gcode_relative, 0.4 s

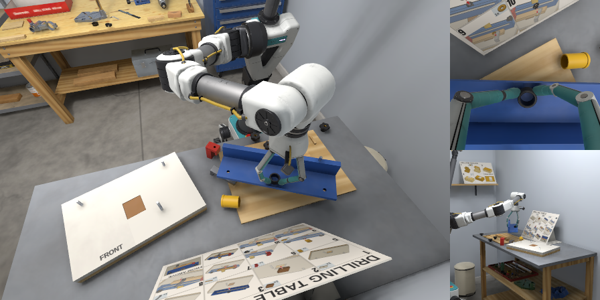R 682 -283 132, 0 0 -100, -89 -45 -1, 59, tips 0 -14 198, 17 10 199, -63 36 200. Base. Camera 914 -512 654, -57 20 -79, 36 93 -2

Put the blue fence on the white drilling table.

G91 G1 X-21.7 Y-44.7 Z5.7 A-0.3 B0.2 C-14.8 S43.9
M100 (thumb) 0.0 -1.8 0.9
M100 (index) -1.7 -0.1 0.0
M100 (middle) -0.2 0.9 0.0
